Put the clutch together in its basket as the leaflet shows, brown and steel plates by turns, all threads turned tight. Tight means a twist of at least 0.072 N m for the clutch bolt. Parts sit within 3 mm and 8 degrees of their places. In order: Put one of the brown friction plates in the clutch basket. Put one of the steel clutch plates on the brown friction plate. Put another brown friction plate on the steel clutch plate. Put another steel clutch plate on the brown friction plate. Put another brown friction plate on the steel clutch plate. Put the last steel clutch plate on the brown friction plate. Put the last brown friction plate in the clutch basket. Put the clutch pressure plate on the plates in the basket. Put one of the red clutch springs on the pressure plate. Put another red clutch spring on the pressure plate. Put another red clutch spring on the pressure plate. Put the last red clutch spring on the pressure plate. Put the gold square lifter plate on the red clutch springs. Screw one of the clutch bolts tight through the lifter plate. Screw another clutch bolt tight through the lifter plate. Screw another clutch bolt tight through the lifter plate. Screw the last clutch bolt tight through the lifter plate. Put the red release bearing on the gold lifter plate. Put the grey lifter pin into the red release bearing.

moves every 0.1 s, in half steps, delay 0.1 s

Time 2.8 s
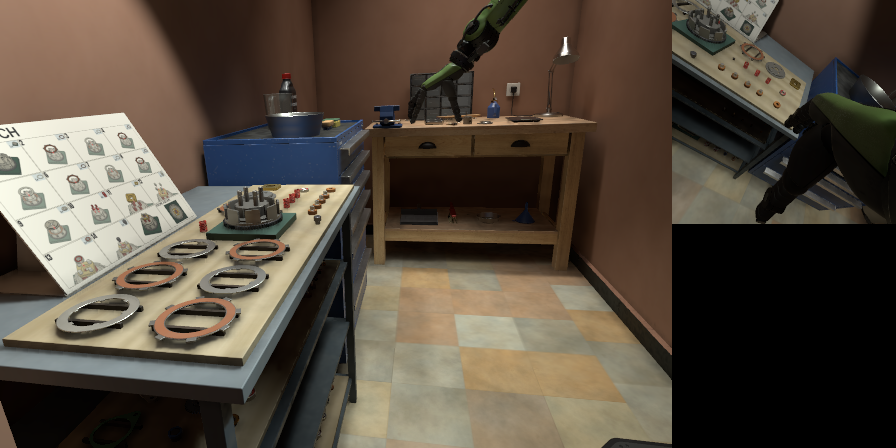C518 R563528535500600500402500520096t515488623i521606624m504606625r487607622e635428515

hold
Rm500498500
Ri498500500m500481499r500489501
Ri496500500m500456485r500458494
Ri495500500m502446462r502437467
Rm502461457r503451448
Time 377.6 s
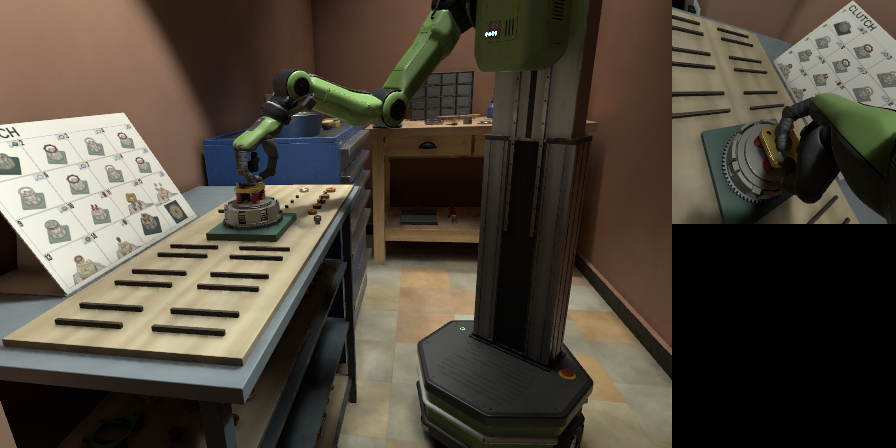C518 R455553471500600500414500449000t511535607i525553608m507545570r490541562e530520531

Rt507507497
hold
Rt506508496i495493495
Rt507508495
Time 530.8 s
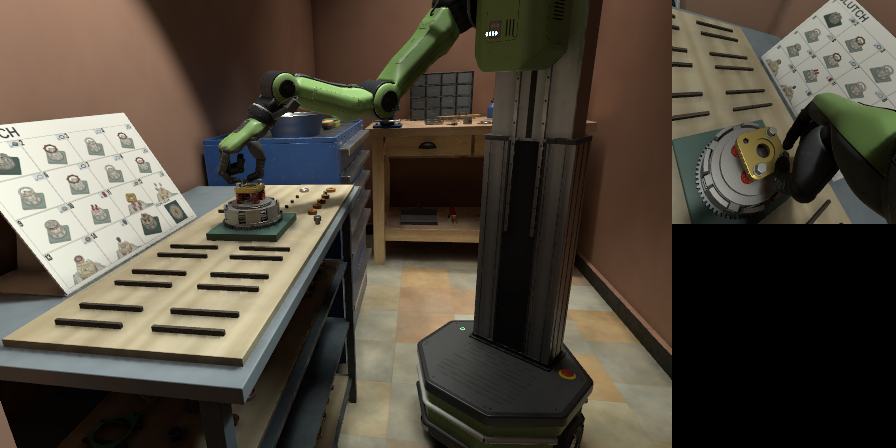C518 R447554472500600500412500453005t518532606i518560608m506544570r490541562e525515530

R498500504
Ri500502500m500500502r500500501
Rt499500500m500499504r500499504
Ri499502500
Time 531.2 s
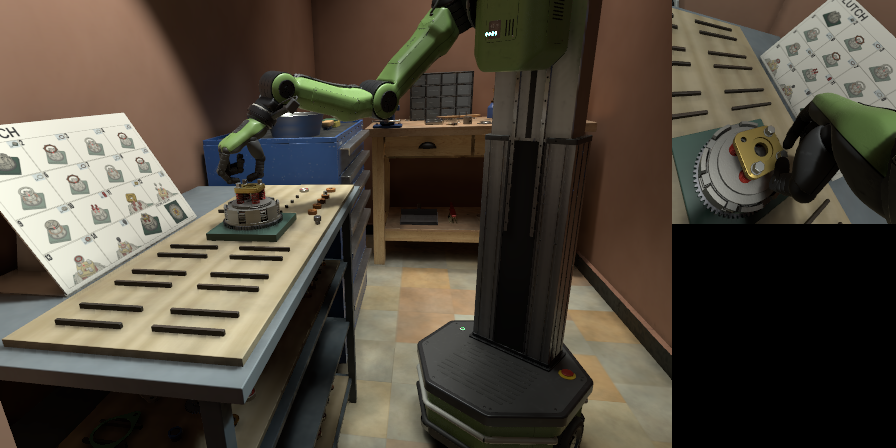C518 R446554473500600500412500453006t518531606i518561608m506544571r490541562e524515530

Rt499505500i500495500m500500503
R502498499t500505500r500500501
Rt500499500i501494500
R499500498t500498499i501494499
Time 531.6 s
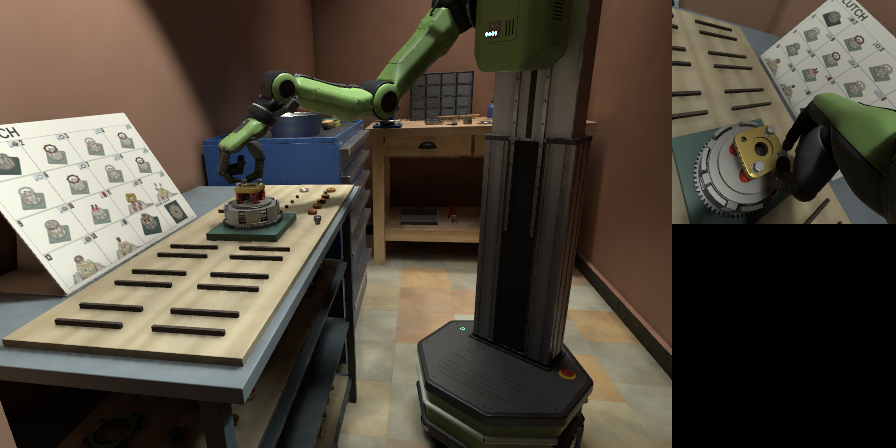C518 R447553473500600500412500453002t517533607i518557608m506543574r490540566e525515530

Ri501494499
Rt500502499i500498498
Rt501506498i501498497m500500497r500500498
Rt501508497i501495496r500500497
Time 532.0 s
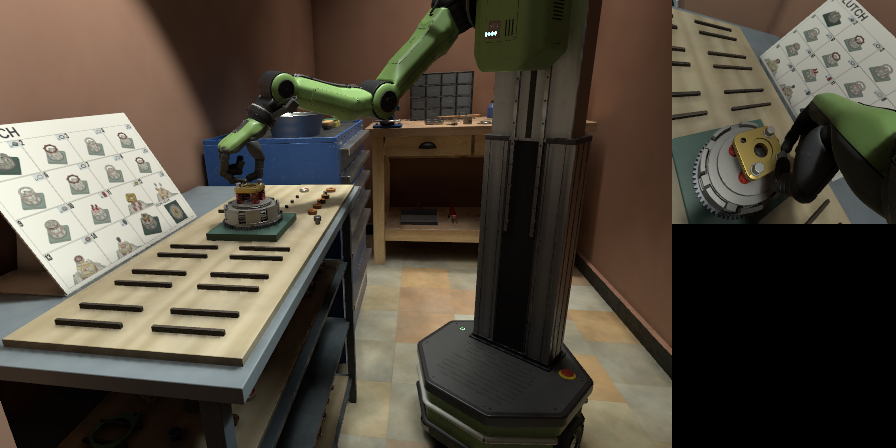C518 R446554473500600500411500453002t517532606i519554608m506543574r490540566e524515530

Rm500500497r500500497
Rt500507497i501493497m500500497r500500497
Rm500500497r500500497
Rm500500497r500500497
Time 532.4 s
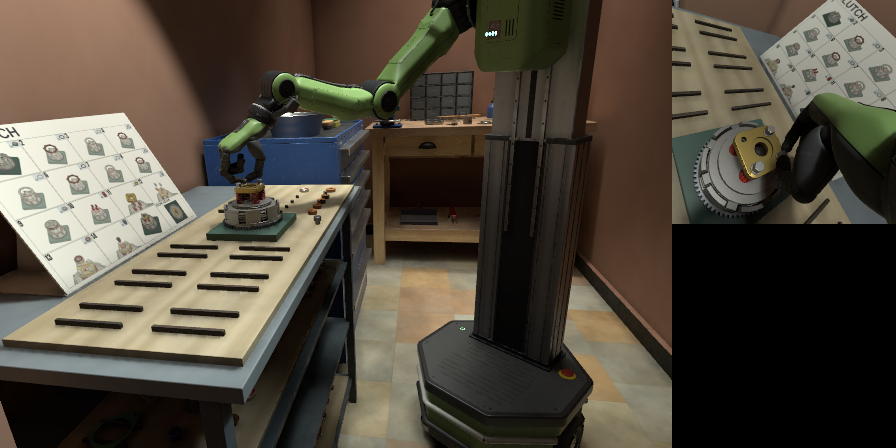C518 R446553473500600500411500453000t518534606i519554608m506544570r490540562e525515530

Ri501493496m500500497r500501497
hold
Rm500500497r500501497
hold
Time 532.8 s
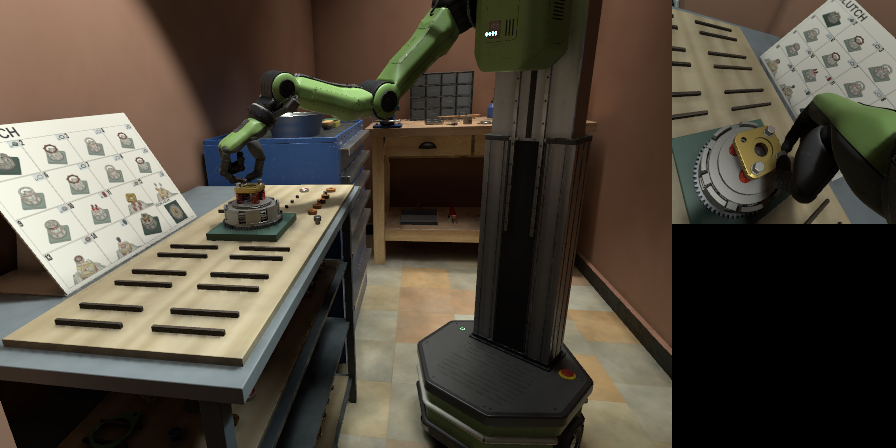C518 R446553473500600500411500453000t517534606i519554608m506544567r490541558e525515530

Rm500500497r500501498
hold
hold
Rm500501499r500501500
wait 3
Rt501506497i501495497m500500501r500500501
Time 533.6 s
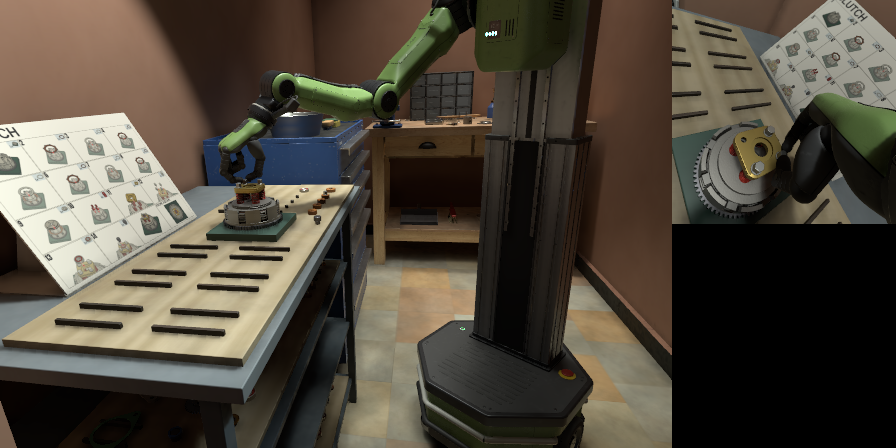C518 R446553473500600500411500453000t517534606i519554608m506545563r490543556e525515530

Rt500499500i500503500m500500502r500499502
Rt500498500i501505500m500500503r500499502
Rt497498500i503504500r500499502
Rt493500500i506500500m500499502r500500502
Rt491502500i507497500m500499502r500500502
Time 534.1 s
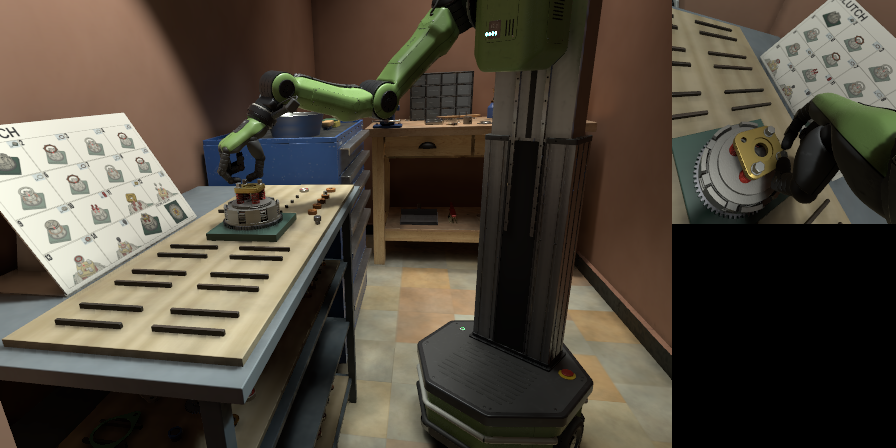C518 R446554473500600500412500453005t516532607i521559608m506544566r490542559e525515530

Ri505496500
Rt499504499i501495499m500500502r500500501
Rt504507498i496493497r500500501
Rt507510497i495491496
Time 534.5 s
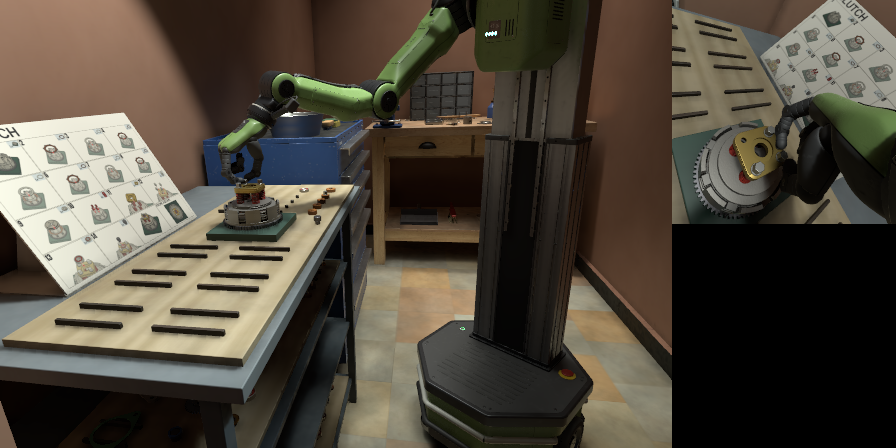C518 R446554473500600500412500453000t509535606i526553607m506544568r490542560e524515530

Rt507507498
Ri496493496r500500501
Rt507506497m500500501
R502502499i495493495
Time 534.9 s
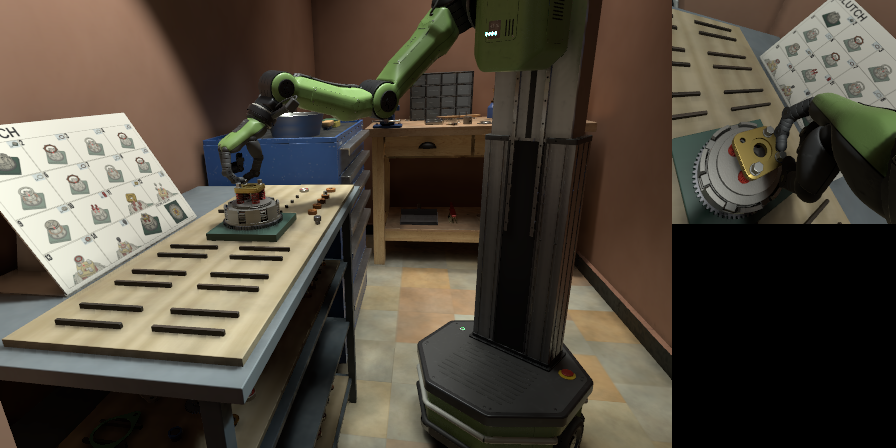C518 R446553473500600500411500453000t511537607i526552608m506544568r490542561e524515530

Rt508507496
hold
Rt509507496i499493496
hold
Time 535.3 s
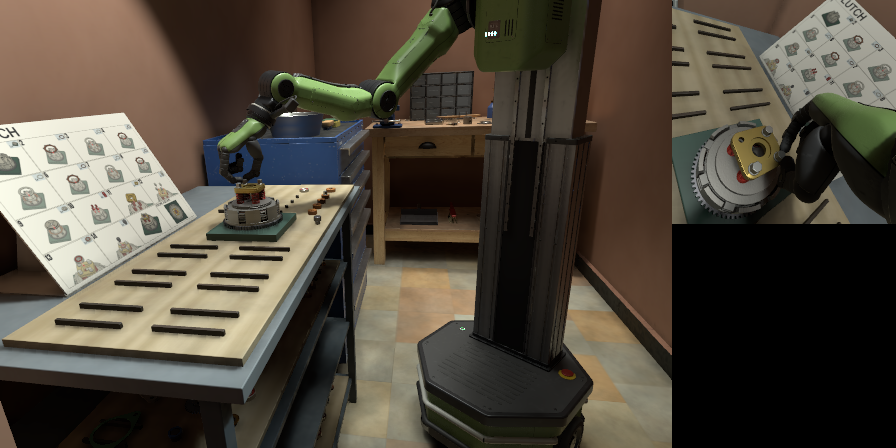C518 R446553473500600500411500454000t512536607i520553608m506544569r490542562e524515530

hold
Rt505498500i499502500
Rt505497499i498505500
Rt505496499i498506500
Rt502498499i501504500
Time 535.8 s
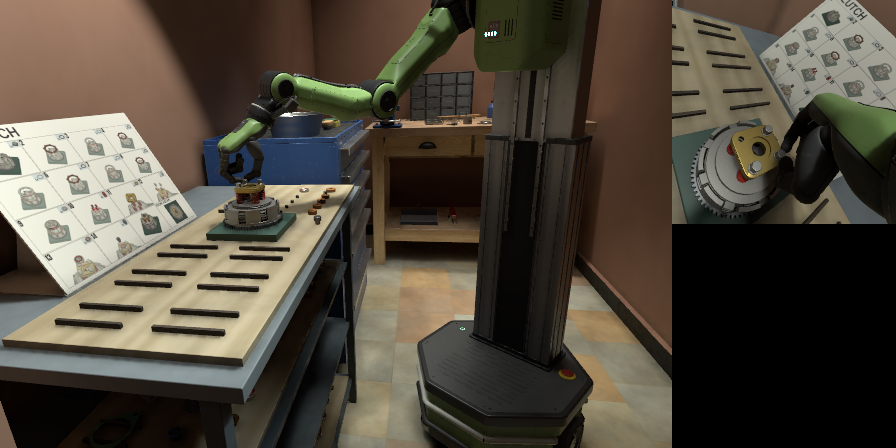C518 R446554473500600500411500454001t515534607i519555608m506544569r490542562e524515530

Rt496500500i505501500
Rt492501501i508498500
Rt491502500i507497500
R498500501t495503500i503496500
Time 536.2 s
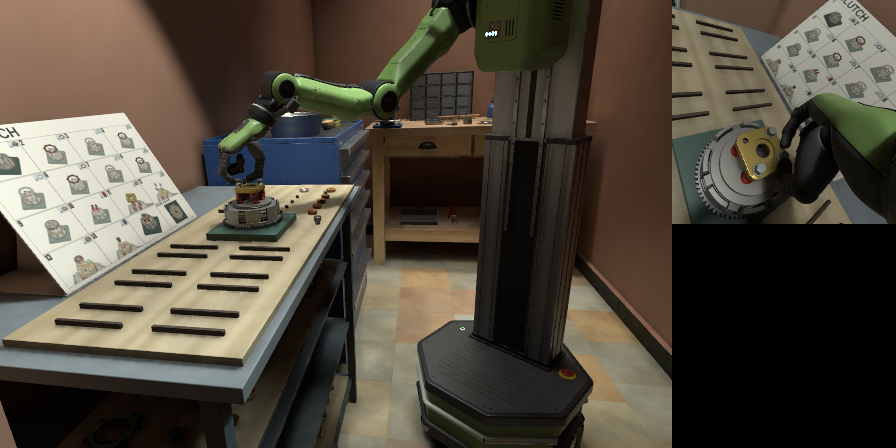C518 R446554472500600500412500453004t514532606i524558608m506544569r490542562e525515530

R498500501t501506499i498493498
Rt506509497i495490496
R502500499t507509497i495491496
Rt507506498
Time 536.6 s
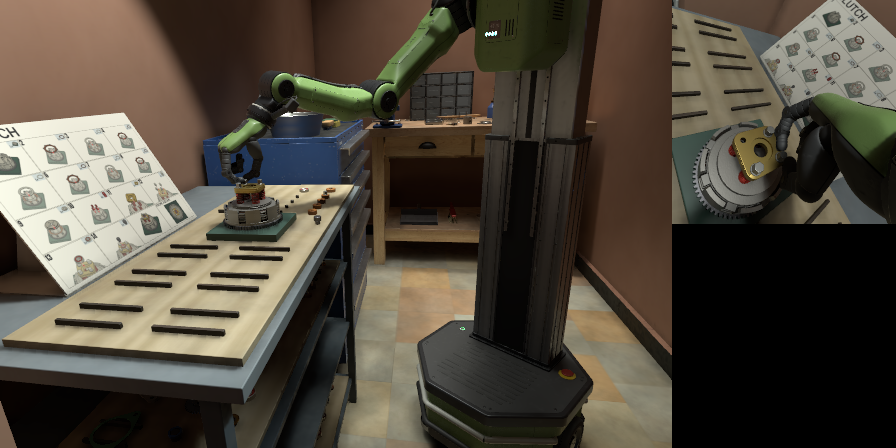C518 R446554473500600500411500453000t510537606i526552607m506544569r490542562e524515530

hold
Rt507506497
Rt508506496i495493495
hold
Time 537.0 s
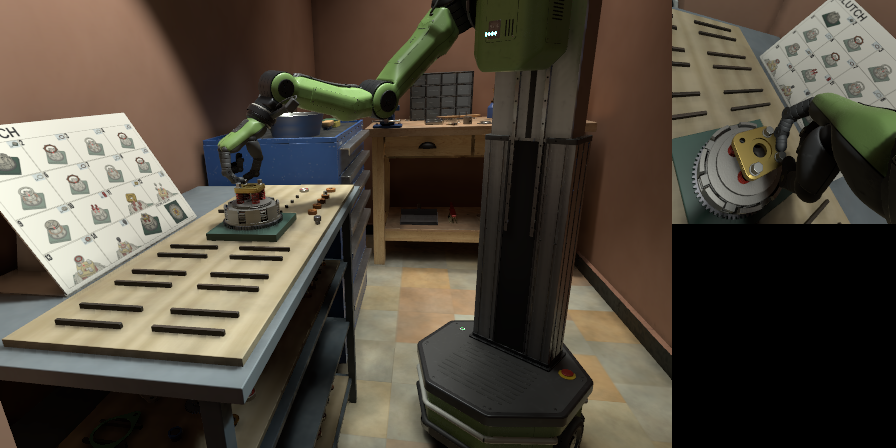C518 R446553473500600500411500453000t511537607i525552608m506544569r490542562e524515530

Rt509507496
Ri500493496
Rt508508496
hold
Rt505497500i498504500
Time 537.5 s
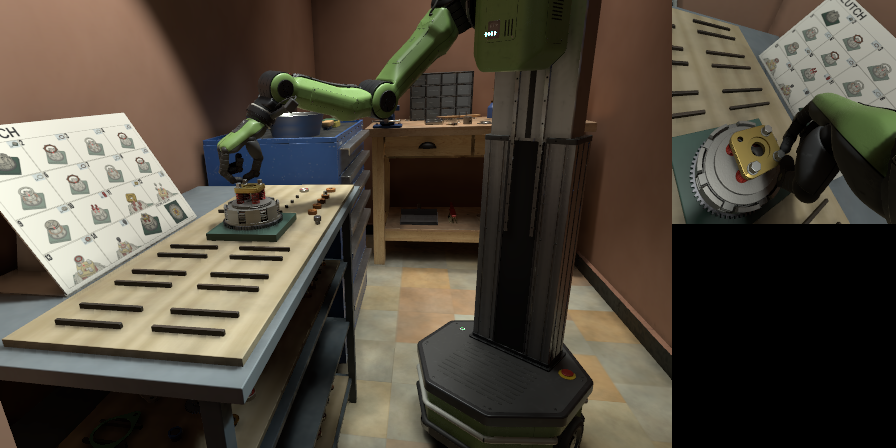C518 R446553474500600500411500454000t513536606i520553608m506544569r490542562e524515530

Rt506496500i498506500
Rt504496500i499506500
Rt499499500i503503500
Rt493501500i507499500
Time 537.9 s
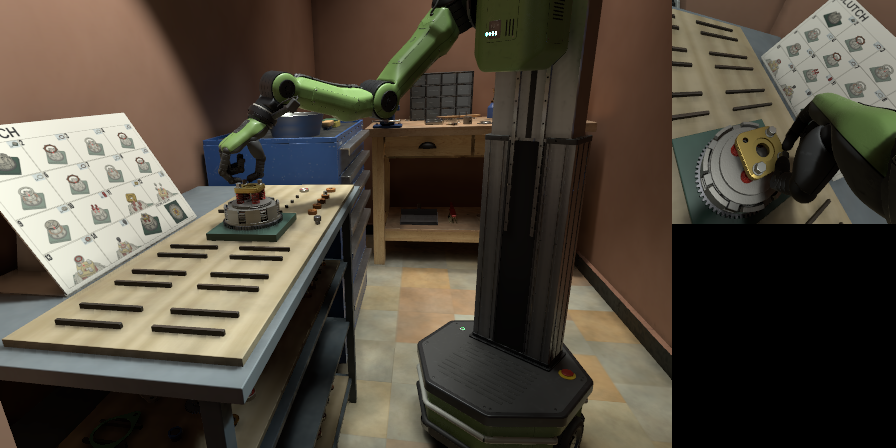C518 R447554472500600500412500453004t518532607i519558608m506544569r490542562e525515530

Rt491502500i508497500
R498498504t493503500i504496500
Rt499505499i500495499
Rt505508498i496492497
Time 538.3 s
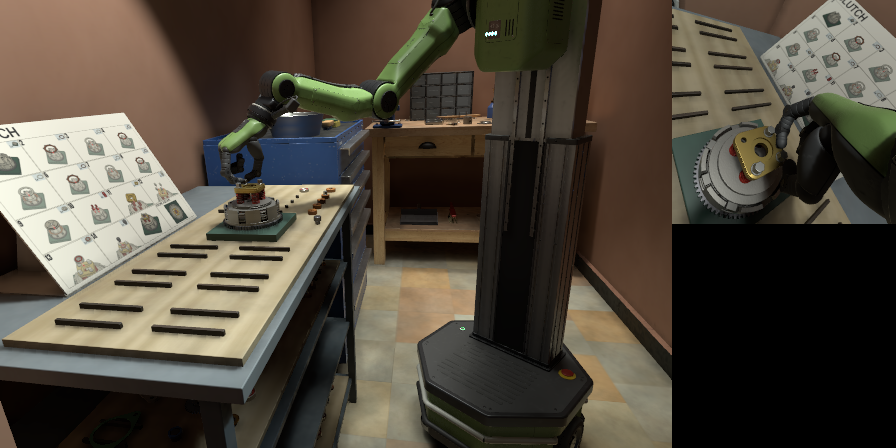C518 R446553473500600500412500453000t508534607i527555608m506544569r490542562e525515530

Rt507510497i495490496
R502500499t507506498
Rt507506497
Ri495493495
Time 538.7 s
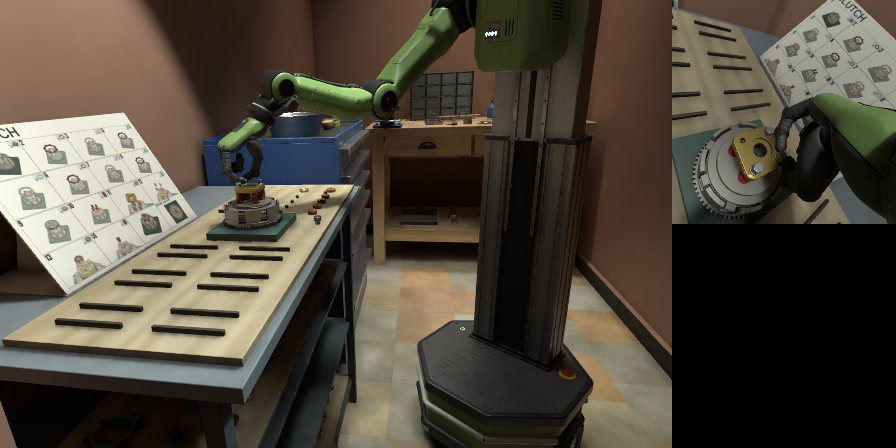C518 R446553473500600500411500453000t511537607i526552609m506544569r490542562e524515530

Rt507506496
Rt508507495
Ri498493495
Rt508507496
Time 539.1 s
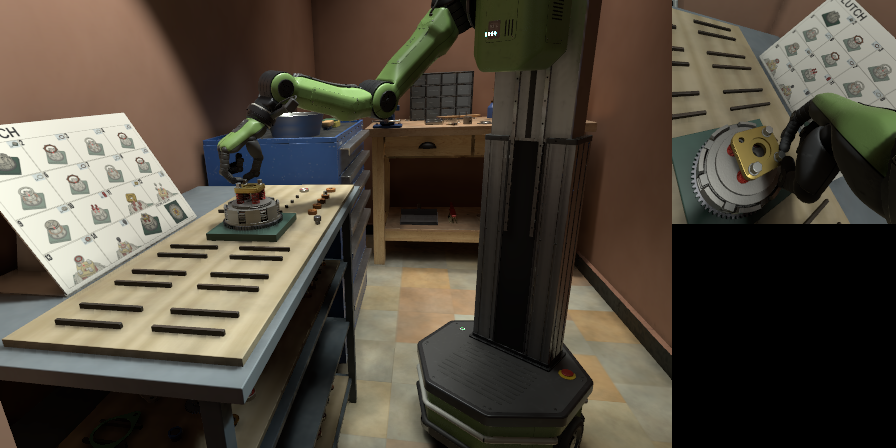C518 R446553473500600500411500454000t512536607i521553609m506544569r490542562e524515530

hold
Rt508507496
Rt505498500i500502500
Rt505496500i499506500
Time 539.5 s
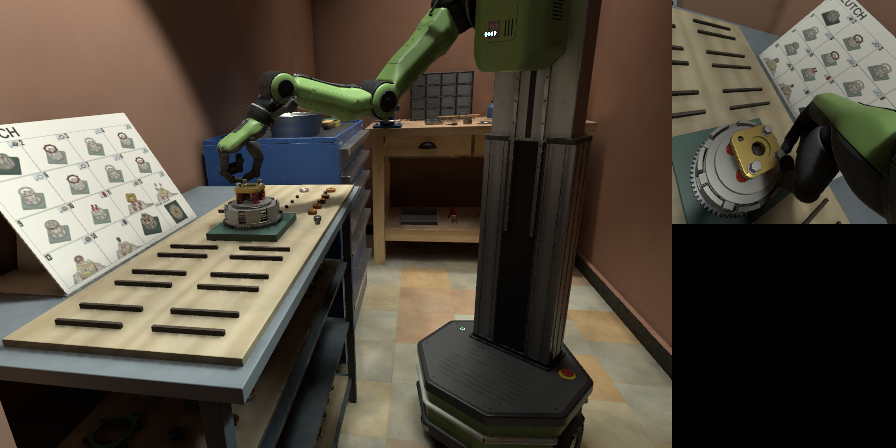C518 R446554474500600500411500454000t514536606i519553608m506544569r490542562e524515530

Rt505496500
Rt501498500i502504500
Rt495500500i506500500
Rt491501500i508497500
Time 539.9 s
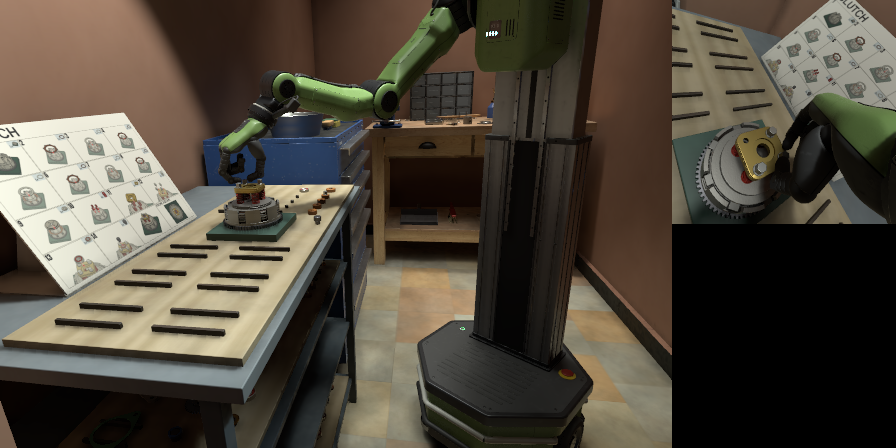C518 R447554472500600500412500453004t517532606i520559608m506544569r490542562e525515530

Rt491502500
R498500501t496504499i502496499
Rt503507499i498493498
Rt507510497i495490496
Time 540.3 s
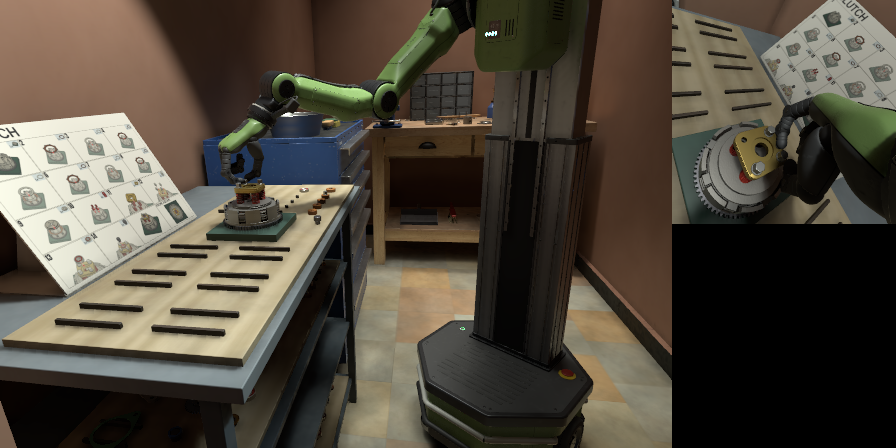C518 R446554473500600500412500453000t508535606i527554608m506544569r490542562e525515530

R502500499t507507498
R502500499t507506498
Rt507506497i495493495
Rt507506496
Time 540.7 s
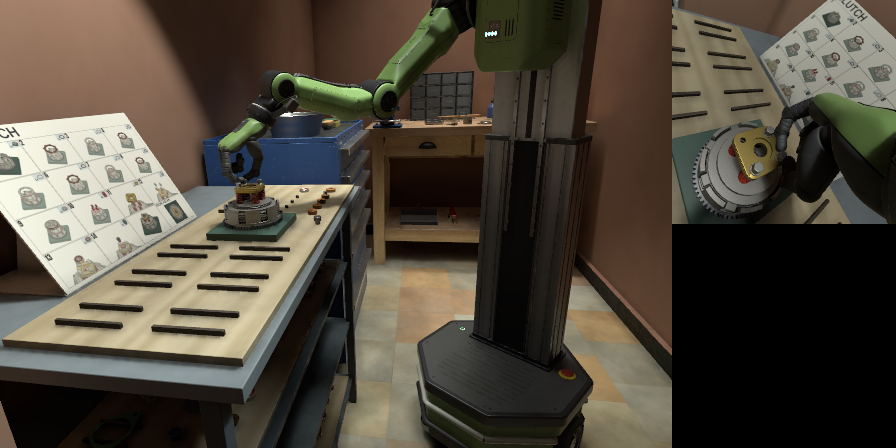C518 R446553473500600500411500453000t511537607i526552608m506544569r490542562e524515530

Rt508507496
Rt508507496i500493496
hold
Rt508508496i500493496
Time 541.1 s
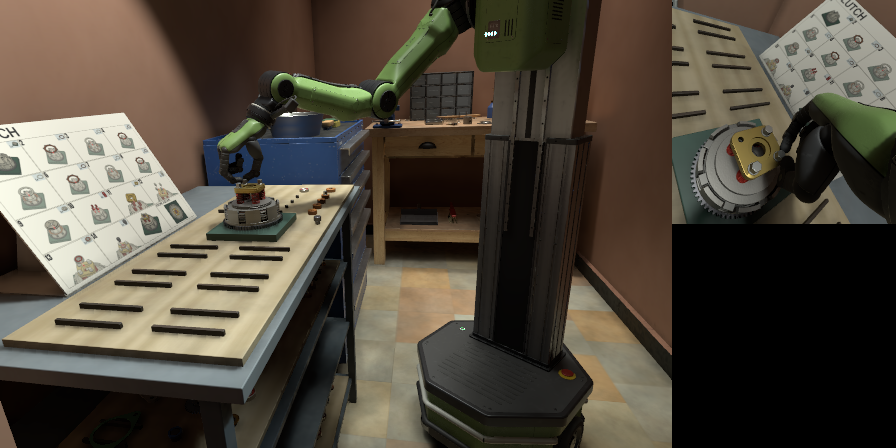C518 R446553473500600500411500454000t513536607i521553608m506544569r490542562e524515530

hold
Rt505498500i498501500
Rt505497499i499504500
Rt505496499i499506500
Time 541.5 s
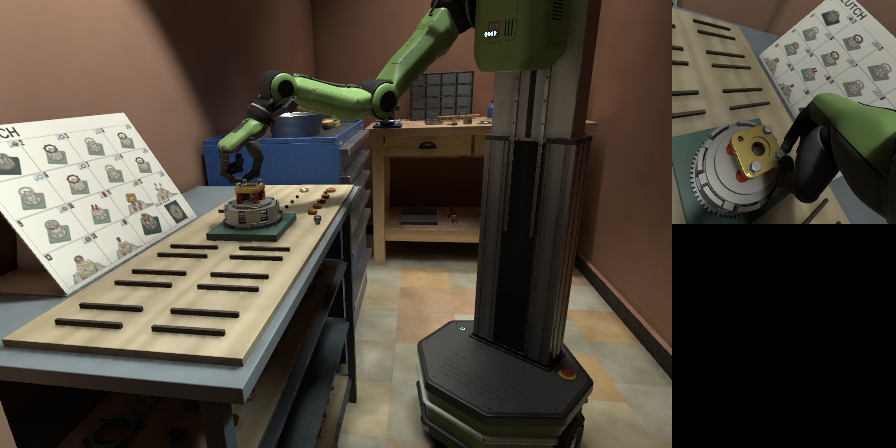C518 R446554473500600500411500454000t514534607i519554608m506544569r490542562e524515530

Rt502498499i500504500
Rt496499500i504502500
Rt492501501i507499500
R498500504t491502500i507497500
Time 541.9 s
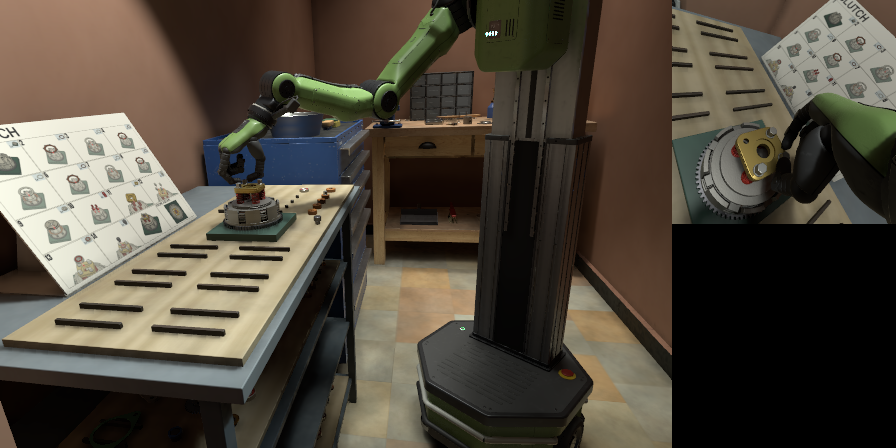C518 R446554472500600500412500453005t515532606i521559608m506544569r490542562e525515530

Rt495503500i504496500
Rt500506499i499494499
Rt505509498i495491497
Rt507510497i495490496
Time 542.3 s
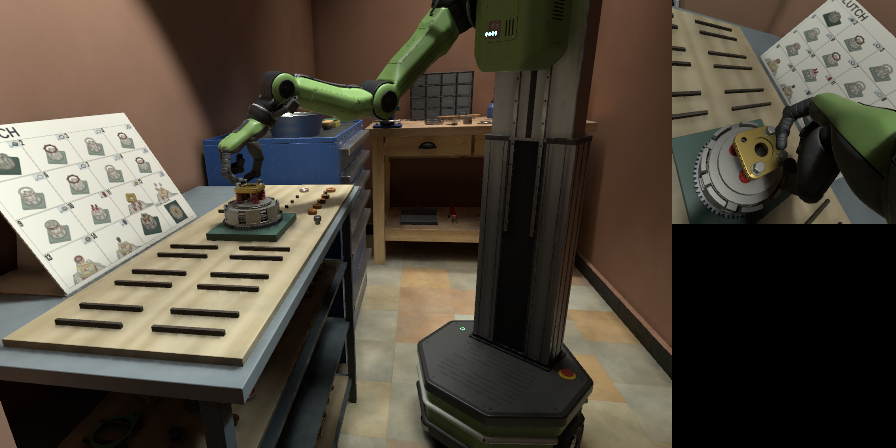C518 R446554473500600500412500453000t509536606i525553608m506544569r490542562e525515530

Rt507506498i496493496
R502500499t507506497i496493495
hold
Rt508506496
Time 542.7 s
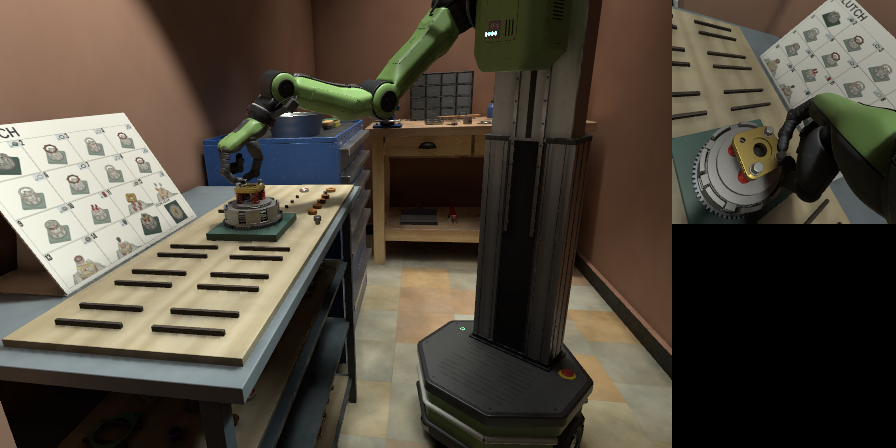C518 R446553473500600500411500454000t511537607i523553609m506544569r490542562e524515530

Rt508507496
hold
Rt508508495
hold
Rt508508495
Rt506505497i496495496
Rt506500498i495501498
Rt506496499i496506499
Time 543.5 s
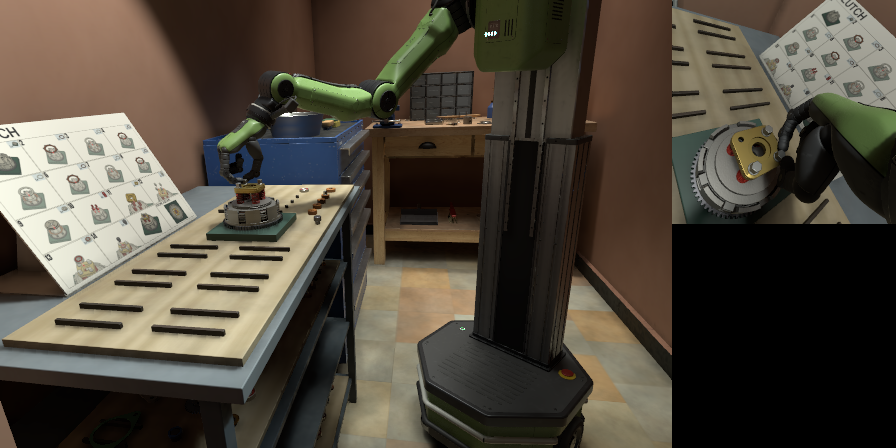C518 R446554473500600500411500454000t513536607i522553609m506544569r490542562e524515530

hold
Rt504497500
hold
Ri501500500
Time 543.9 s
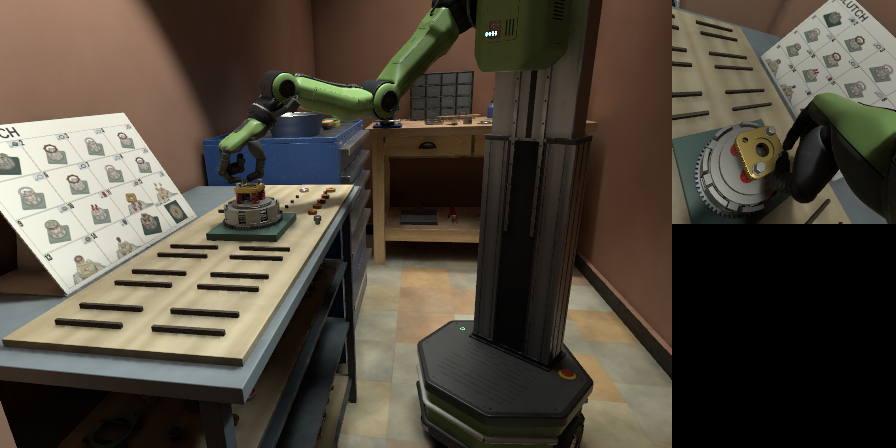C518 R447553472500600500412500453004t518532606i518559608m506544569r490542562e525515530

Ri500501500
R500500503i500502500m500500502r500499501
Rt499500500i499503500m500500505r500498504
R500500500
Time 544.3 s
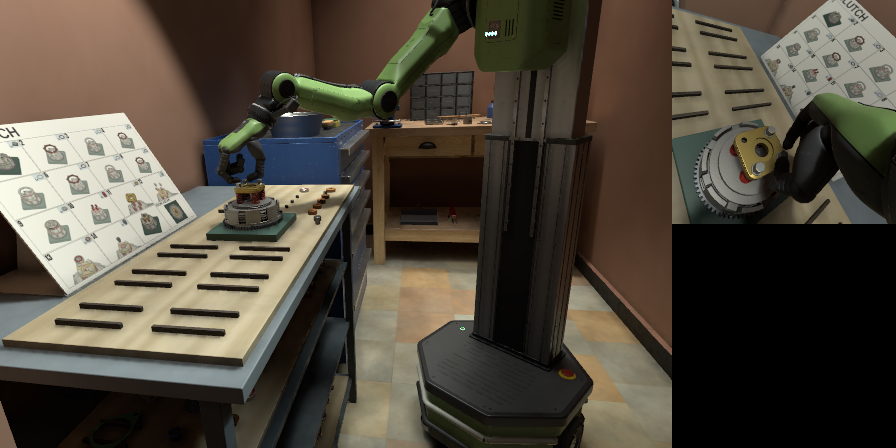C518 R446554473500600500412500453006t518531606i518560608m506544570r490542562e525515530

Rt499505500i500495500
Ri501495500r500500501
Rt500499500i501495500
R499500498t500498500i501495500
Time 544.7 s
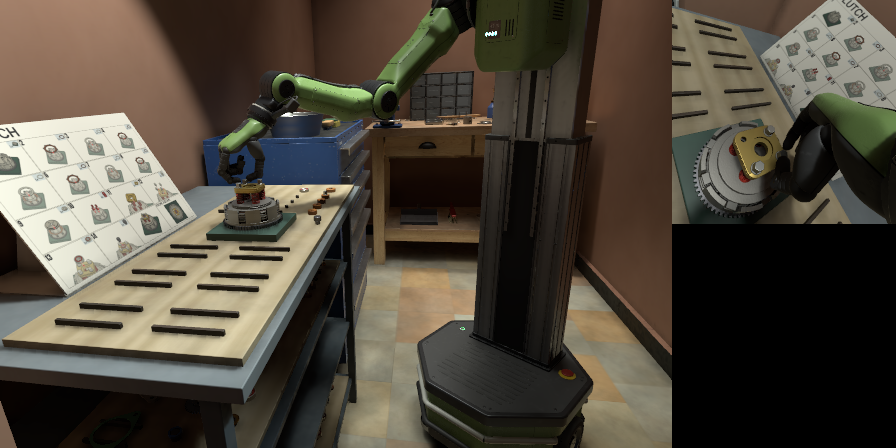C518 R446554473500600500411500453003t517533607i518558608m506544574r490540566e525515530

Ri500495500
Ri500497500
Rt500504498i500499498m500500499r500500499
Rt501507497i501497497m500500497r500500497
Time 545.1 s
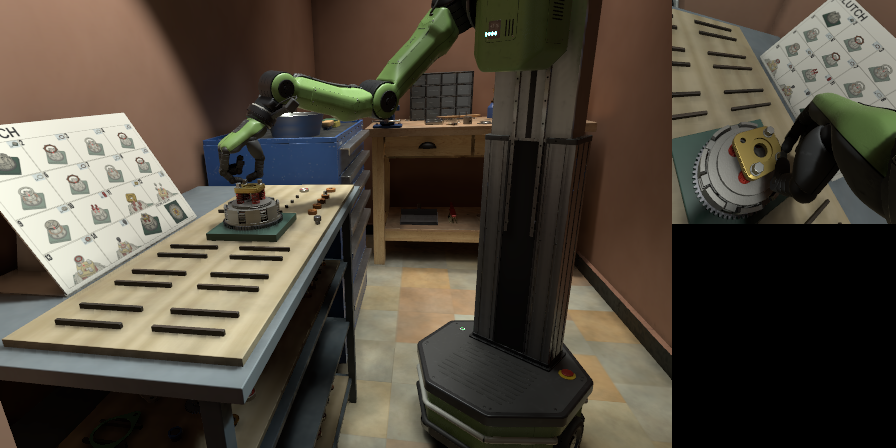C518 R446553473500600500411500453003t517531607i519554609m507544574r490540566e524515530

Rt501508497i501494496
Rm500500497r500500497
Rt500507497i501492496m500500497r500500497
Rm500500497
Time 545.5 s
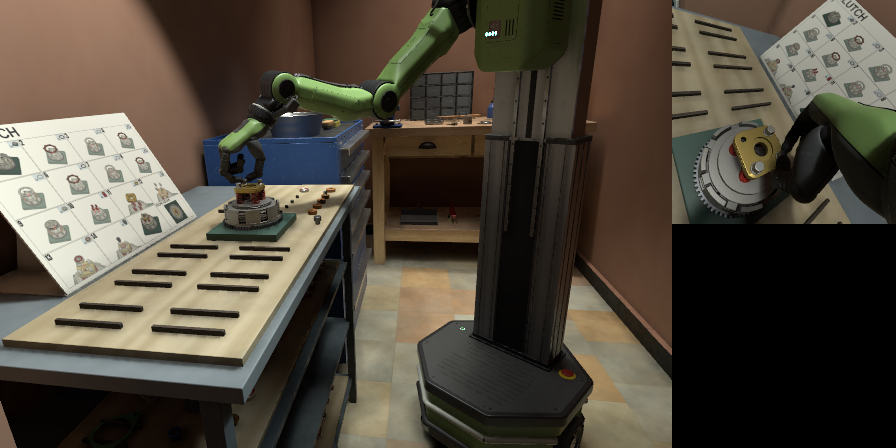C518 R446553473500600500411500453000t518534606i519554608m507544571r490540562e525515530

Rm500500497r500500497
Rm500500497
Rm500500497r500501497
hold
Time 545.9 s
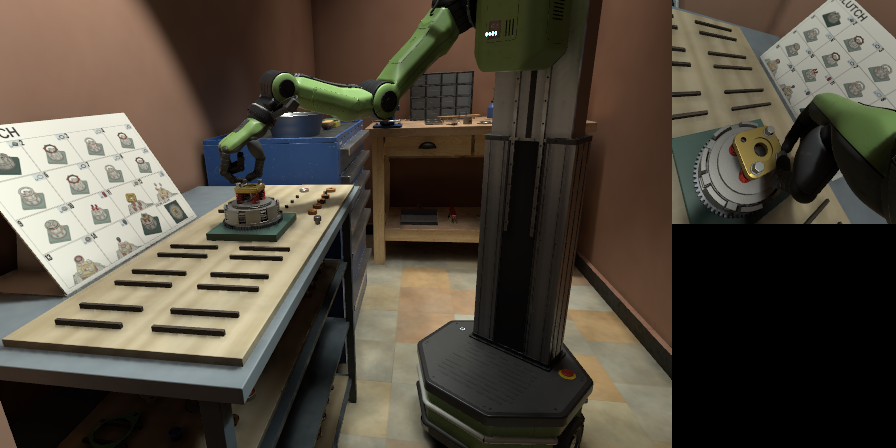C518 R446553473500600500411500453000t518534607i519554608m507544567r490540559e524515530

Rm500500497r500501498
hold
hold
Rm500501499r500502499
hold
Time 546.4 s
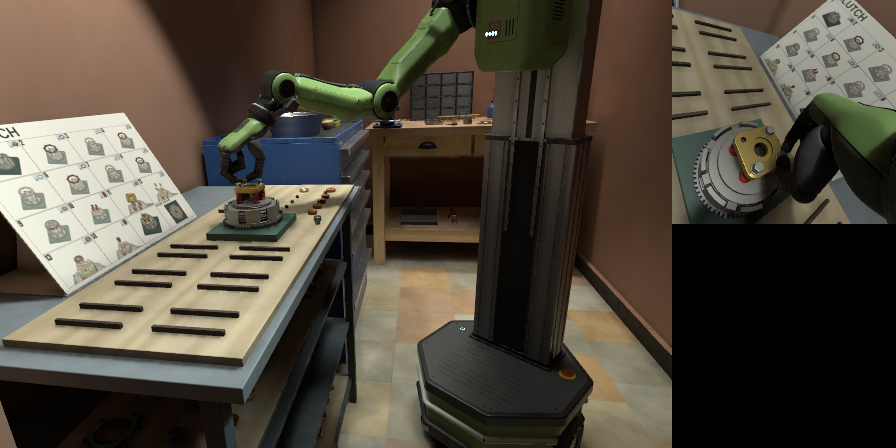C518 R446553473500600500411500453000t518534607i519554608m507545563r490543556e524515530

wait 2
Rt501506497i501495497m500500501r500500501
Rt500499500i500503500m500500502r500499502
Rt500498500i501505500m500500503r500499502
Rt497498500i503504500r500499502
Rt494500500i506500500m500499502r500500502
Rt491501500i507497500m500499502r500500502
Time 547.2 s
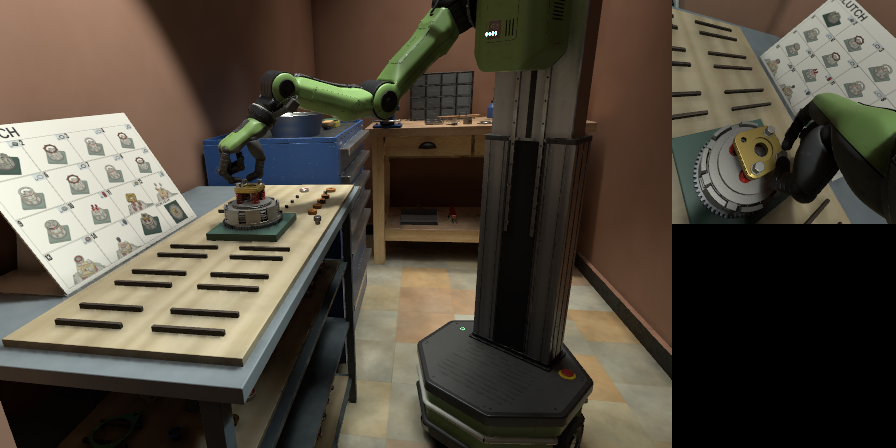C518 R446553473500600500411500453005t517532607i520558608m507545565r490542558e525515530

Rt493503500i505496500
Rt498504499i501495499m500500502r500500501
Rt504507498i496493497
Rt507510497i494491496r500500501
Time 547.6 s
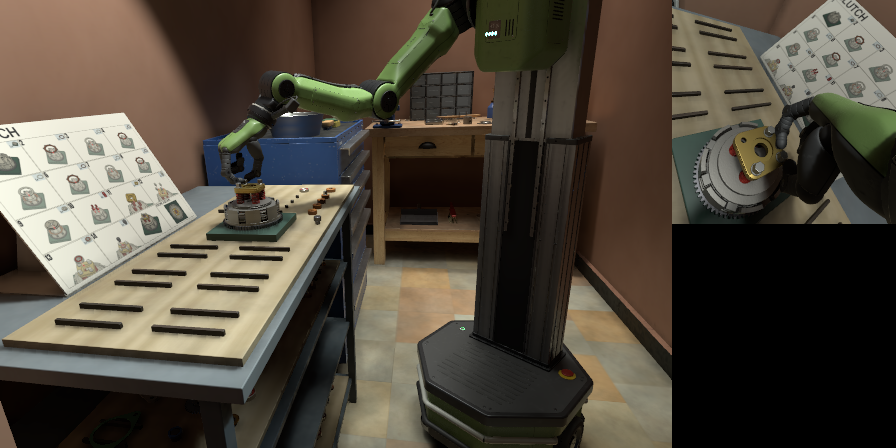C518 R446554473500600500412500453000t509535606i527554608m507544568r490542560e524515530

Rt507507498
hold
Rt507507497i500493497
Rt507507496i500494496m500500501
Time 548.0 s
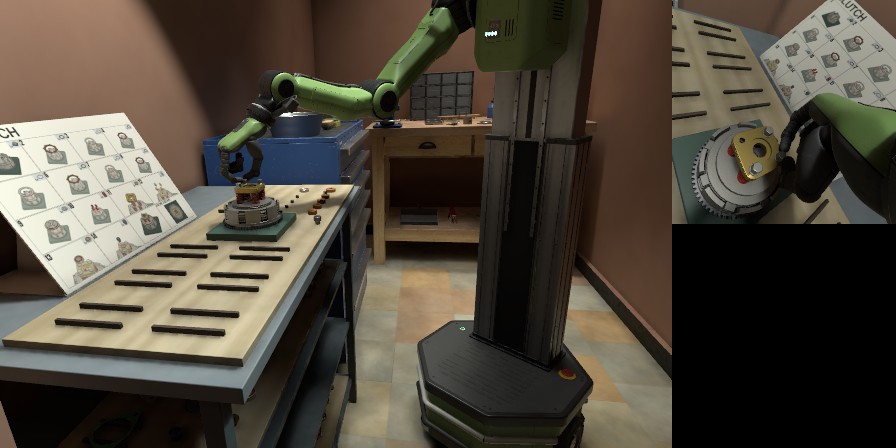C518 R446553473500600500411500454000t512536607i521553609m507544568r490542561e524515530

Ri499493495r500499501
Rt507507495
R505502496i498492495
Rt508508495
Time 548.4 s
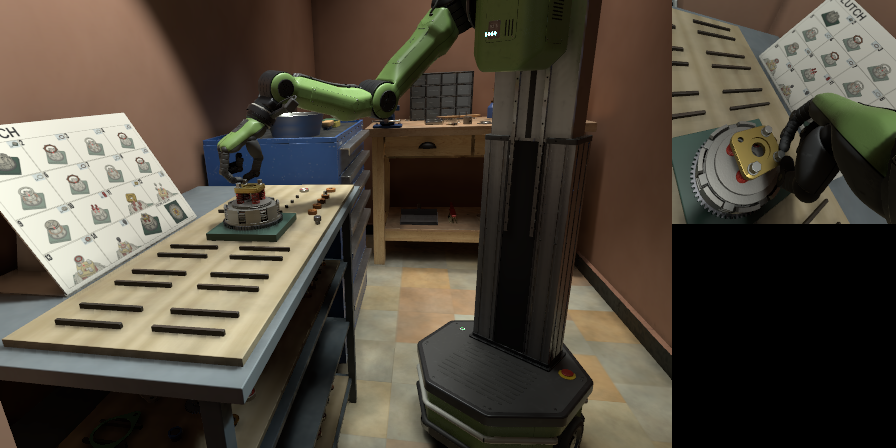C518 R446553473500600500411500454000t513536607i522553609m507544569r490541562e524515530

Ri500493496
Rt505498500i500502500
Rt505497500i499505500
Rt505496500i499506500
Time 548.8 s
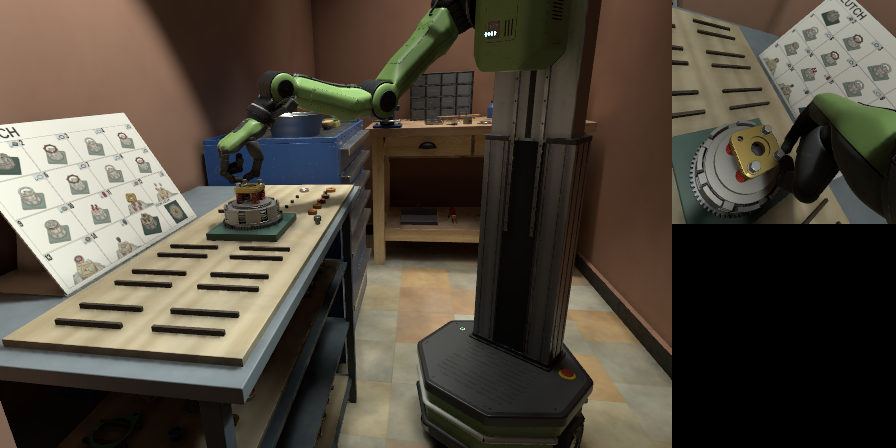C518 R446554474500600500411500454000t514536606i519553608m507544569r490541562e524515530

Rt502498499i501504500
Rt496500499i505501500
Rt492501500i508498500
R498500504t491502500i507497500
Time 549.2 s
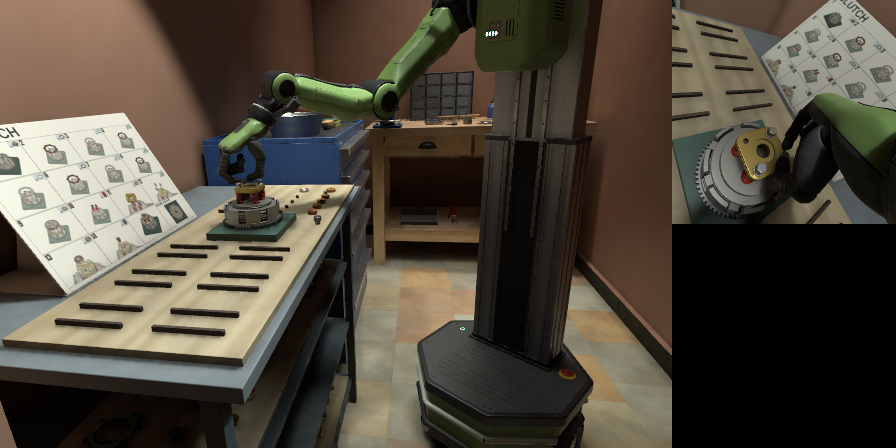C518 R447554472500600500412500453004t517532606i520559608m507544569r490541562e525515530

Rt495503500i503496500
Rt501506499i498493498
Rt506509498i495490497
R502500499t506509497i494491496
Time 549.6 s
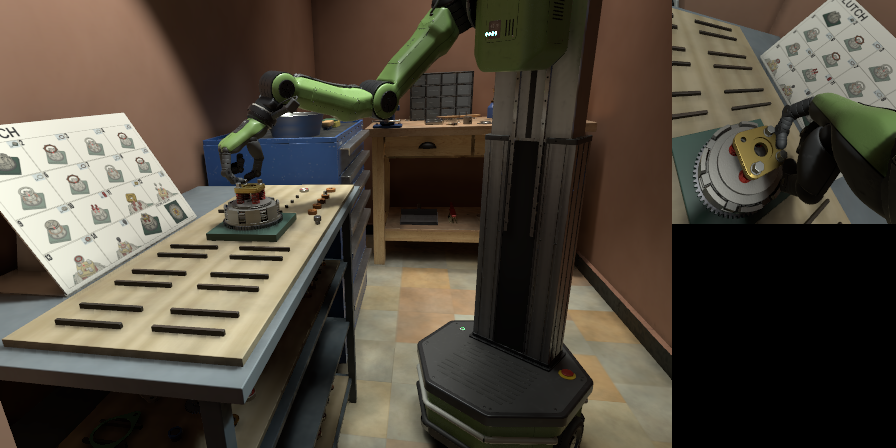C518 R446554473500600500411500453000t510535606i526553608m507544569r490541562e524515530

R502500499t507506498
Ri497493495
Rt507507497i503495498
Ri502495497
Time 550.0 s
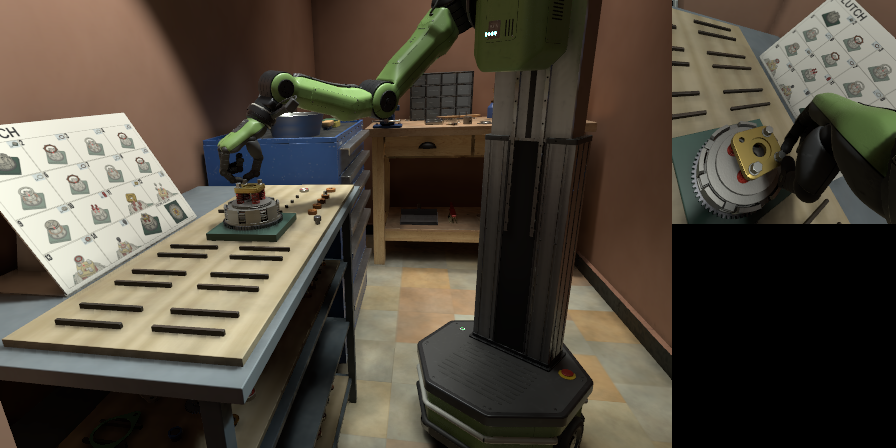C518 R446553473500600500411500454000t512536607i519553609m507544569r490541562e524515530

Rt506507496i500493495
Rt506507496
Rt507507496
Ri499492495
hold
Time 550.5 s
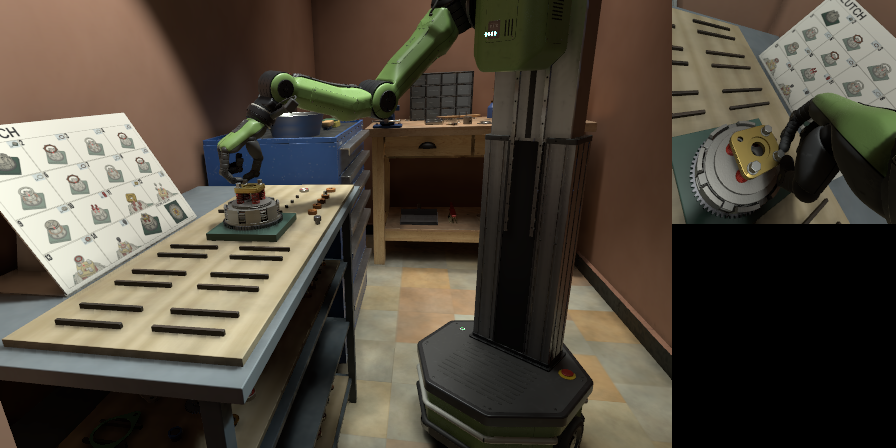C518 R446553474500600500411500454000t513536607i522553609m507544569r490541562e524515530

Rt505497500i497503500
Rt506496500i497506500
Rt505496500i499506500
Rt500499500i503503500
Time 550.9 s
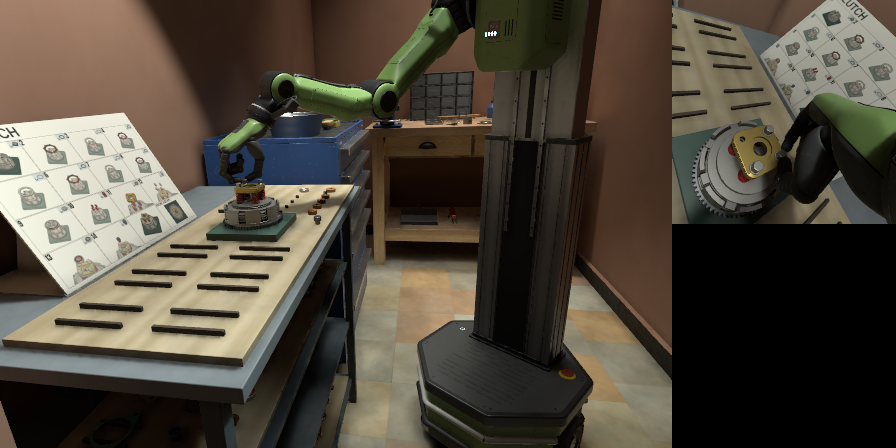C518 R446554473500600500412500453003t517533607i519557608m507544569r490541562e524515530

Rt493500500i507499500
Rt491502500i508497500
R498500504i504496500
Rt499505499i500494499
